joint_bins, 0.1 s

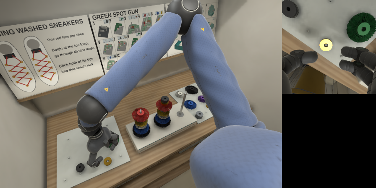R joints 131 9 -106 125 -59 28 -87, 496 113 887, -1 -1 -100, 41 -91 1, 44, tips 0 -34 159, 15 33 160, -15 32 160. Torso joints 448. Base. Camera 152 131 1542, 61 -41 -68, -57 -82 -2

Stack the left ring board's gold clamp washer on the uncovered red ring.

125 126 127 128 129 124 129 74 128 128 128 128 128 128 128 128 128 128 128 128 128
